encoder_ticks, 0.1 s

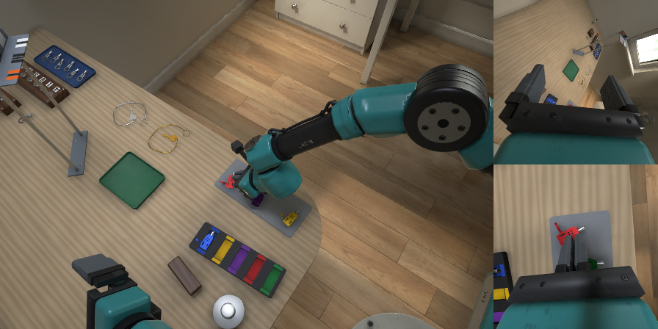R joints -7 62 77 85 -18 86, 795 -97 31, 67 2 -74, 3 -100 0, 3. L joints 1 19 94 95 -11 112, 712 306 416, 90 4 -44, 34 -70 63, 94. Camera 487 226 878, 33 -38 -87, -81 -58 -5
1969,2759,2923,3014,1838,3021,3,2055,2269,3113,3125,1928,3327,94

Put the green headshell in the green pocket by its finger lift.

1969,2754,2925,3023,1838,3013,0,2055,2269,3114,3124,1928,3327,94
